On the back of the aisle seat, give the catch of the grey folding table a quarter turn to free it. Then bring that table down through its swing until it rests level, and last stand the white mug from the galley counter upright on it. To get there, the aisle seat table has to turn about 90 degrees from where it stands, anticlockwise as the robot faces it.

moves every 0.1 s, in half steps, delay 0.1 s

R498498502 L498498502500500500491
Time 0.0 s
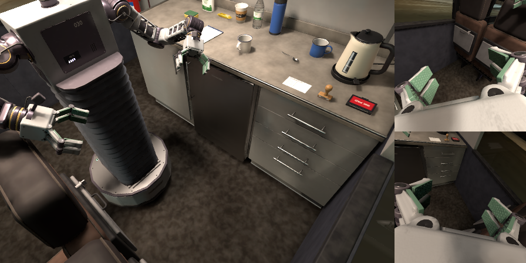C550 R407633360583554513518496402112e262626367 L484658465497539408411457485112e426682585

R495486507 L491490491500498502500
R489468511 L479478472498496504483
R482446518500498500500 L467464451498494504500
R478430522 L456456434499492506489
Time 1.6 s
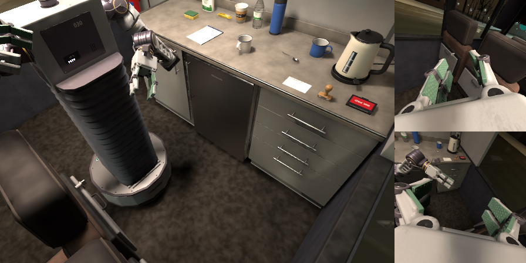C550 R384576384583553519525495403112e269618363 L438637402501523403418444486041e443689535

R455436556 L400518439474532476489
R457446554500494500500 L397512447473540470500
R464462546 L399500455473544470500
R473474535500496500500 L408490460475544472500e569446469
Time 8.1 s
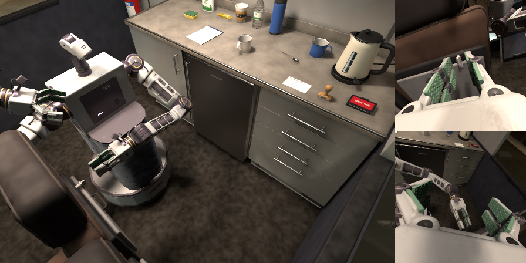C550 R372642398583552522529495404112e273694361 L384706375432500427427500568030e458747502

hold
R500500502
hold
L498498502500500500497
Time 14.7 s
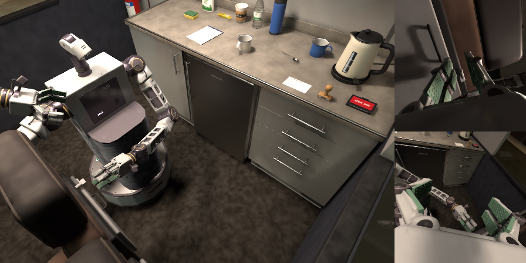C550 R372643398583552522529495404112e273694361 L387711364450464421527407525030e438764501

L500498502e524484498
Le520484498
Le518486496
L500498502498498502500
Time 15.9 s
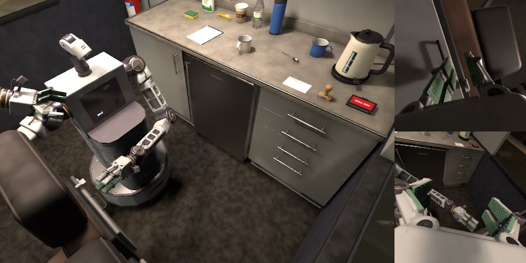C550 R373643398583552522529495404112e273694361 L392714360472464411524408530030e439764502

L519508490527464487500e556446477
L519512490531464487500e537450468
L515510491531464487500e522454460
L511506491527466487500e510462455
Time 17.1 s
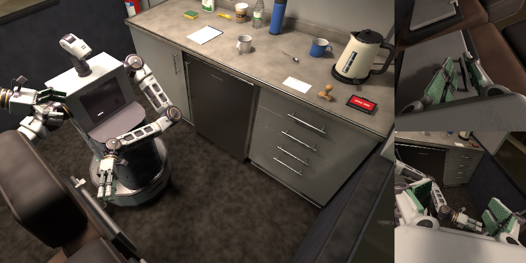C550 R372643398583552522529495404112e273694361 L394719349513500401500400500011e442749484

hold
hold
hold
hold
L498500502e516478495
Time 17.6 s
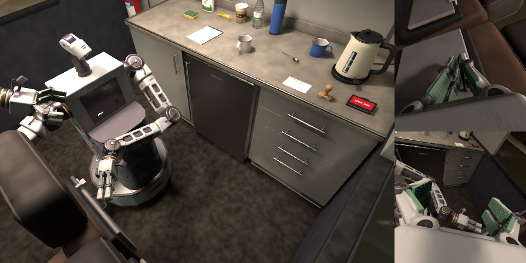C550 R372643398583552522529495404112e273694361 L394719349514500401500400500007e442749484

Le529460491
Le533454489
Le531454489
L496500502502502500500e529452489
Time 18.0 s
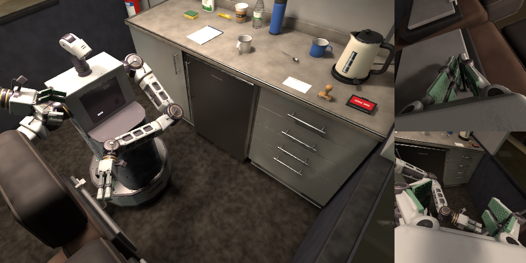C550 R372643398583552522529495404112e273694361 L394718349514499401500400501007e448741482

Le527450489
Le525448488
L496502502e523448488
Le521446488
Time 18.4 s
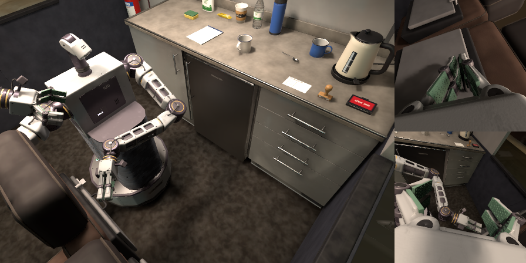C550 R372643398583552522529495404112e273694361 L394718349514500401500400500007e453731480

Le517446488
L494502503e515446489
Le513446489
Le511446489
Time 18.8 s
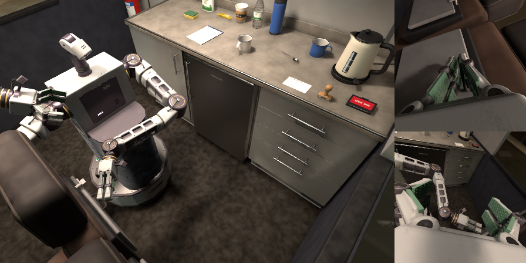C550 R372643398582552522529495404112e273694361 L394718349514500401500400501007e457720478

L494504503e507448489
Le505446489
Le503446490
Le501440488
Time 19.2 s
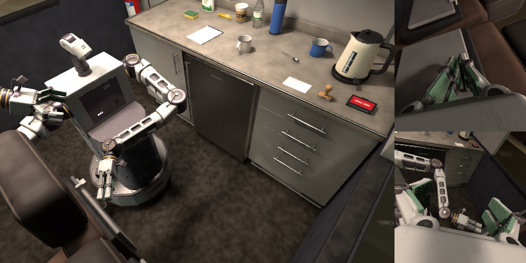C550 R372643398583552522529495404112e273694361 L395718349514499401500400501007e458708476

Le499444490
L494506503e493444487
Le493444489
Le491444491
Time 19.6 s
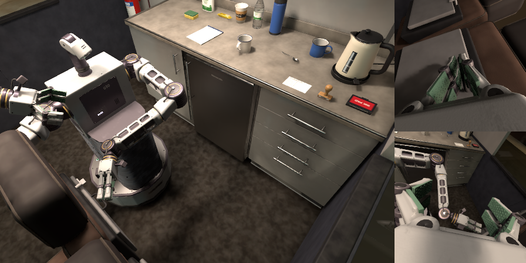C550 R372643398582552522529495404112e273694361 L395718349514499401500400501007e458697474

L499508508500502502500
L508510517496502504500e509502507
Re496498502 L519516528489502511500e520524520
L526520538483502516500
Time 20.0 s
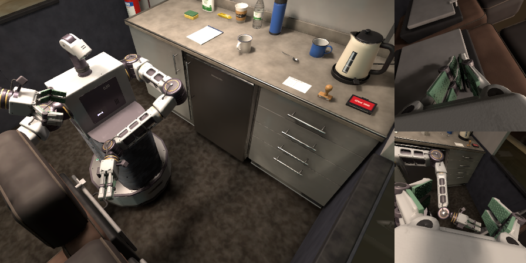C550 R372642398583552522529495404112e272694361 L397719352514494401505400506007e459695475

L532528545480502520500
R500496502 L537532551478502522500
L539540551476502524500e524564542
L539544551474500527500e516566539
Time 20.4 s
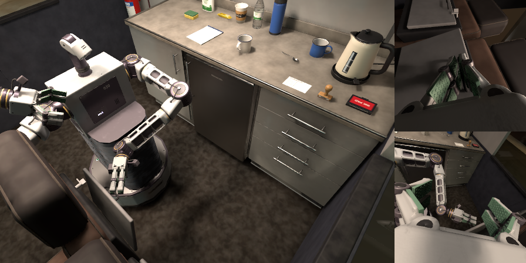C550 R372643398583552522529495404112e273694361 L405724361515478404521405525007e465708484

L539550549474500527500e509566535
L536554545474500527500e503566532
L534558543474500527500e494566525
L530562539474500527500e488564519
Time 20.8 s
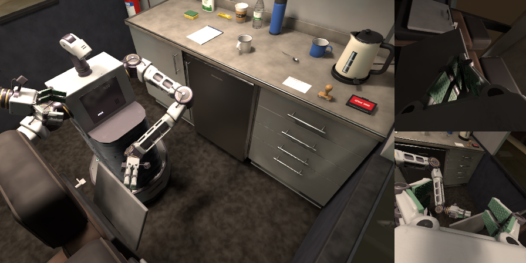C550 R372643398583552522529495404112e273694361 L414734371521462410538419544007e466722491

L527564536474500527500e481564514
L525568532474500527500e475564508
L521570526474500527500e466564503
L518572522474502527500e460564498
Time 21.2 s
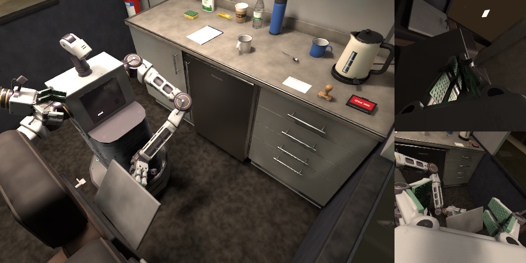C550 R372643398582552522529495404112e273694361 L420748378530448420552439559007e461735493

L514574519475502529500e451564495
L511574515475502529500e445562489
L507574509474502527500e436560484
L505574506474502527500e430556480
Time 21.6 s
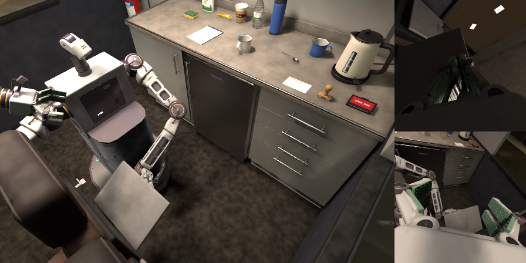C550 R372643398582552522529495404112e272694361 L423764381541439432562464570007e450748491

L500568502476502524500
L498562498480502522500
L496552496482502520500
L495544494486502517500
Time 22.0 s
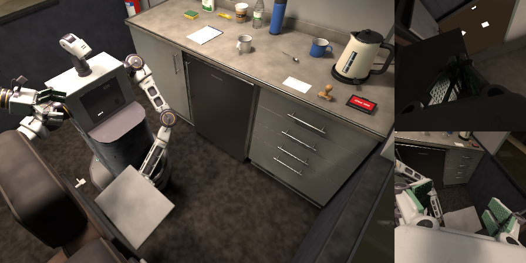C550 R372643398582552522529495404112e273694361 L423777382551435443566487574007e434757487

L495534492489500513500
L495524494491500511500
L495516494495502509500
L498510496497502506522
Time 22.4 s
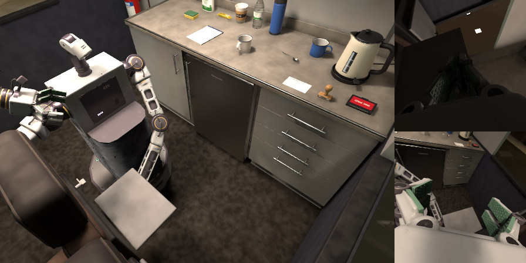C550 R372643398582552522529495404112e273694361 L422784381556435448567499574007e424761484

L498506496
hold
hold
hold
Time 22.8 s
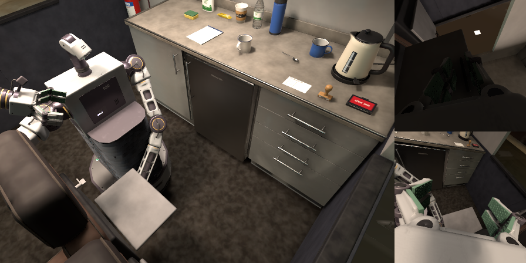C550 R372643398583552522529495404112e273694361 L422785380557436448567500574030e422761484

hold
L500496502498500500500
hold
hold
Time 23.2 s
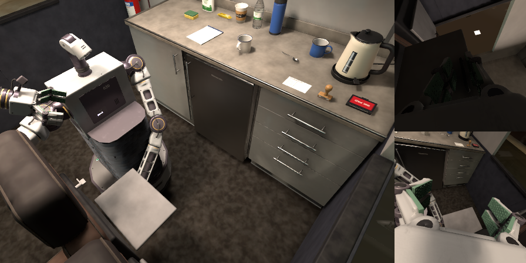C550 R372643398583552522529495404112e273694361 L422785380557436449567500574030e422761484

hold
L500498502e503488488
Le504482480
L498496500500500500500e504478478
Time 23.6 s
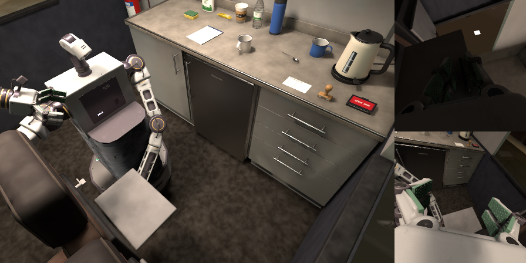C550 R372643398583552522529495404112e273694361 L422785380557435449567500574030e423759482

Le502480480
L500496502e500480480
Le498480480
L500496502e496480480
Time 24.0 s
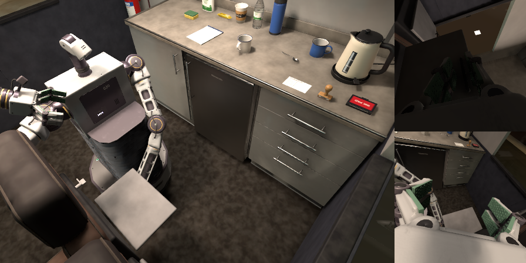C550 R372643398583552522529495404112e273694361 L422785380557436449567500574030e423755477

L500500502e492484483
L497514506
L493524509500500500503
L493518509
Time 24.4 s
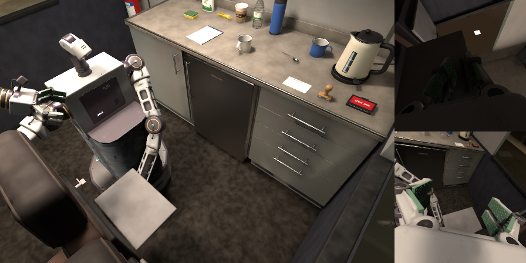C550 R372643398583552522529495404112e273694361 L421788381557435449567500574030e420755476

L496504504
hold
hold
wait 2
L509512493507500507500
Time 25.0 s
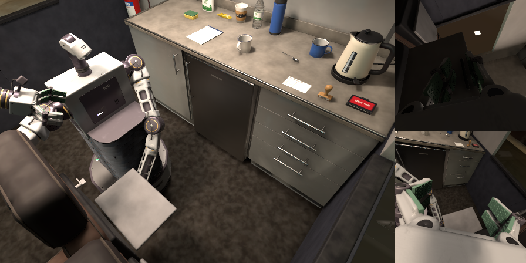C550 R372643398583552522529495404112e273694361 L421789381557436449567500574033e419755476

L519528486513500515500
L527538489518500520500
L534538497518500520503e524512524
L545532512518500520500e546516542
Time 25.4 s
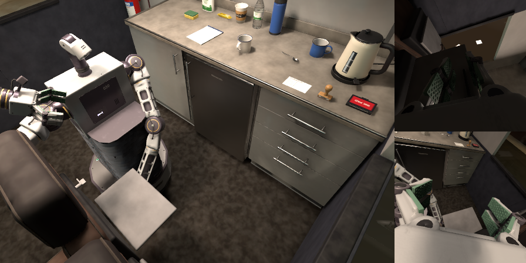C550 R372643398583552522529495404112e273694361 L426796379564449442567500574033e422757479

L555524527516500519508e565510550
L558502535508498523500
L558482535499496528505
L562464540489492537500
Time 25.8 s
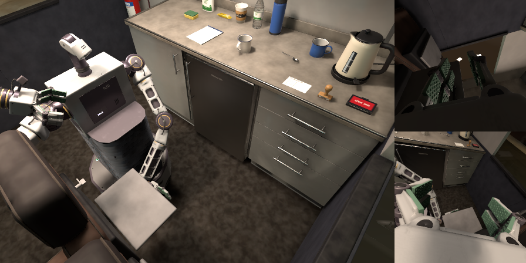C550 R372643398583552522529495404112e273694361 L438798385572465440566507575046e436757488

L571456552486490543506e575482553
L580446561481486550500e578478563
L583440569475482553505e571480570
L582434577471476553500e559486575
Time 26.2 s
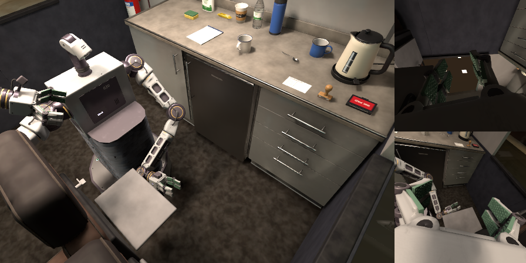C550 R372643398583552522529495404112e273694361 L453789397586487451550538578057e453753502

L578430581469474551505e549486578
L572428584466472549500e539488575
L566426586464470546505e531490571
L563424591464466544500e524492568
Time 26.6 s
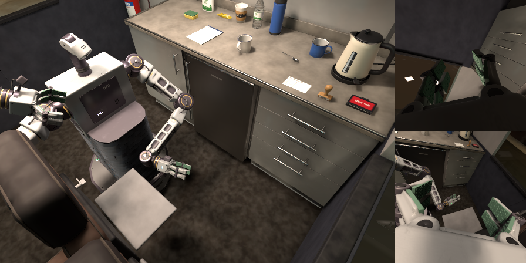C550 R372643398583552522529495404112e272694361 L468774414594511469516568572067e462750518

L559422593462464540505e520492564
L555420593461464536500e516492559
L551422594461462534505e511494555
L540434579468468525500e506496542
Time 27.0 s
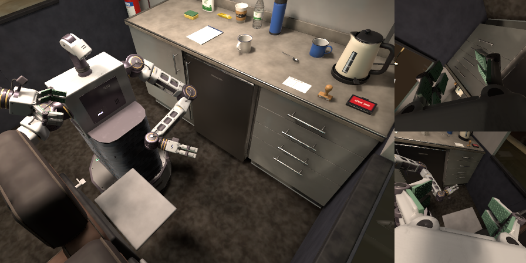C550 R372643398583552522529495404112e273694361 L480757433594531486479584549077e466748532

L526452558475474516500e502496526
L518464546481480512500e496506516
L520464542483480512500e473534517
L520464544483482512506e447564511
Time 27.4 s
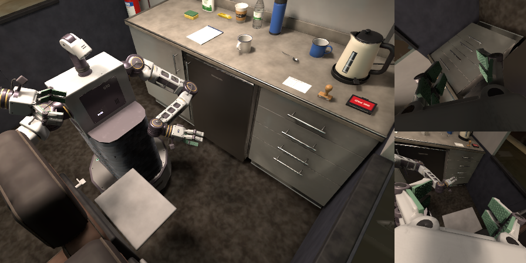C550 R372643398582552522529495404112e272694361 L485749443591540495463588532077e465750538

L521460548481480510500e430576503
L519460552481478510500e425576493
L519460552483478508500e424566479
L521458552481478508505e425558469
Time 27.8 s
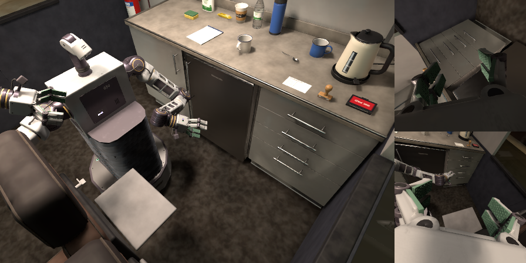C550 R372643398583552522529495404112e273694361 L489740453588547501453587514083e450765537

L524452562477474510500e419554451
L527446570475470510500e417546433
L527442578473468511505e420534417
L530440584473466511500e431516402
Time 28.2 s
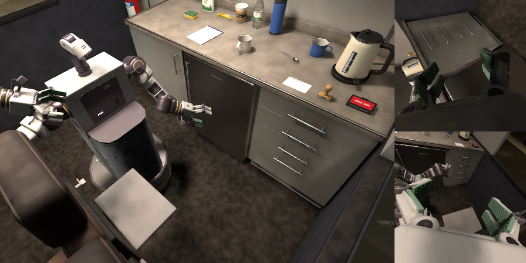C550 R372643398583552522529495404112e272694361 L495730467583556509446583488093e433774525

L530436590471464509505e447498388
L533430597469460509500e466478377
L536428603467458509506e488456373
L538430601467460507500e509438385
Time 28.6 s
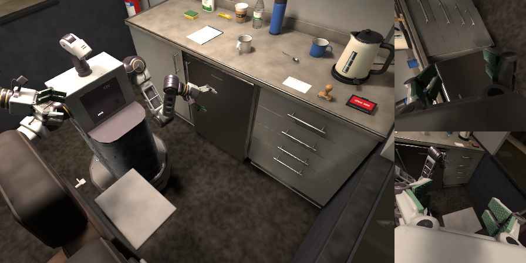C550 R372643398583552522529495404112e273694361 L502716486575564516447572456103e426770500

L538436601469462507505e527428399
L537438599472462505500e542420418
L537438599472462505504e556412434
L540438603472462503500e568406453
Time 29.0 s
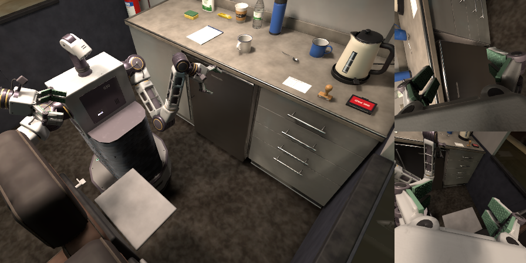C550 R372643398583552522529495404112e272694361 L510703507567572519460557428112e435753482

L544440606472462503500e578402471
L549442612472462503500e585400490
L551444612472464503500e585404508
L553444616474464500500
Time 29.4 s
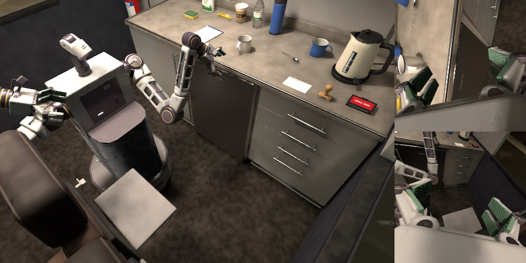C550 R372643398583552522529495404112e272694361 L520692529559578520480539410112e452732480

L555448615474464500500
L557454615474464500500
L559458615476466500500
L561460615478468500500e561418569
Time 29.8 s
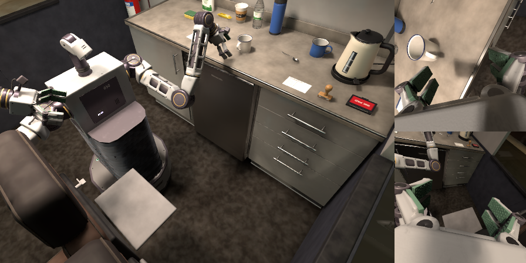C550 R372643398583552522529495404112e272694361 L532683553552583519504520402112e468713490

L565462614478470500500e556422579
L560468607480474498500e538412559
L553476593484478498500e517400533
L545478574488482497500e506404522
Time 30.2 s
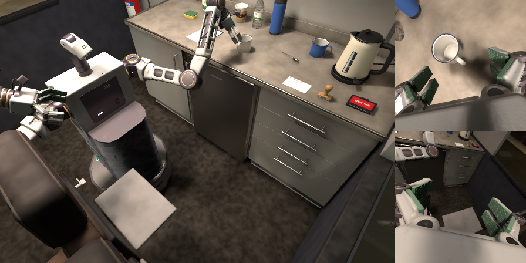C550 R373642398583552522529495404112e272694361 L544678575548586516523505403112e477693503

L535482557492486499500e502422522
L524486538496490498500e499452514
L512490517
hold
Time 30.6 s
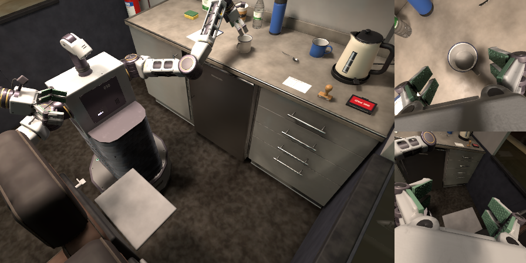C550 R373642398582552522529495404112e272694361 L550676584547587515530500405112e477682507

hold
L498494498500500498500
L502506502
L508524503
